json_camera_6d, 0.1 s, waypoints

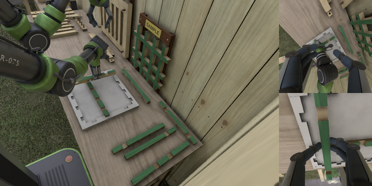R -259 -100 944, -13 72 68, 54 63 -56, 16, tips 0 -16 144, 12 17 146, -12 17 146. L -194 -346 810, -11 68 73, 99 15 1, 40, tips 0 29 145, 12 -28 147, -12 -28 147. Base. Camera 721, 11 -68 -73
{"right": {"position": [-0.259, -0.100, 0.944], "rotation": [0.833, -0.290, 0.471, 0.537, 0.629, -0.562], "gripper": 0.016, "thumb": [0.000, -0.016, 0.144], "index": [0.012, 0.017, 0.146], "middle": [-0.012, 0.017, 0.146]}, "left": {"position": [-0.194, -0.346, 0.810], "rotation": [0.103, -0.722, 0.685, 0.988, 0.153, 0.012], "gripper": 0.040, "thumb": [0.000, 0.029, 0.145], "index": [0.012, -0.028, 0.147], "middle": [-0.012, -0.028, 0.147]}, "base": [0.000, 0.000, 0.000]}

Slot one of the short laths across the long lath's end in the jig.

{"right": {"position": [-0.272, -0.105, 0.959], "rotation": [0.834, -0.291, 0.470, 0.536, 0.634, -0.558], "gripper": 0.002, "thumb": [0.000, 0.001, 0.137], "index": [0.012, 0.001, 0.140], "middle": [-0.012, 0.001, 0.140]}, "left": {"position": [-0.194, -0.346, 0.809], "rotation": [0.104, -0.722, 0.684, 0.988, 0.155, 0.014], "gripper": 0.040, "thumb": [0.000, 0.030, 0.145], "index": [0.012, -0.029, 0.146], "middle": [-0.012, -0.029, 0.146]}, "base": [0.000, 0.000, 0.000]}
